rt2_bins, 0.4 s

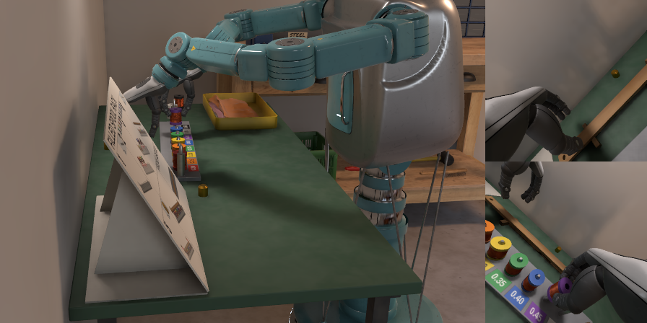R 565 -124 87, 7 0 -100, 100 -1 7, 26, tips 15 26 124, 22 66 125, 4 68 125. L 671 109 105, 3 0 -100, -99 10 -3, 48, tips 15 -16 125, 22 -78 125, 4 -78 126. Base. Camera 690 1512 535, -18 -92 -34, -98 18 3

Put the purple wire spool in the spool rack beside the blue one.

0 128 128 121 128 128 128 224 128 128 128 128 128 128 128 128 128 128 128 128 128 128 128 128 128 128 128 128 128 128 128 128 128 128 128 128
